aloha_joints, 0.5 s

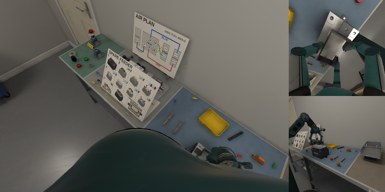R joints 95 0 130 27 -99 148, 102 -309 1014, 0 1 -100, -63 78 1, 74, tips 0 -48 152, 38 22 152, -38 22 152. Torso joints 809. Base. Camera 97 -10 1688, 51 -8 -86, -16 -99 0
[1.653, 0.002, 2.277, 0.463, -1.726, 2.582, 0.50, 0.000, -0.048, 0.152, 0.038, 0.022, 0.152, -0.038, 0.022, 0.152, 0.809, 0.000, 0.000, 0.000]

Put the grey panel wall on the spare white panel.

[1.641, -0.025, 2.240, 0.440, -1.657, 2.560, 0.40, 0.000, -0.039, 0.151, 0.035, 0.015, 0.151, -0.037, 0.017, 0.152, 0.809, 0.000, 0.000, 0.000]
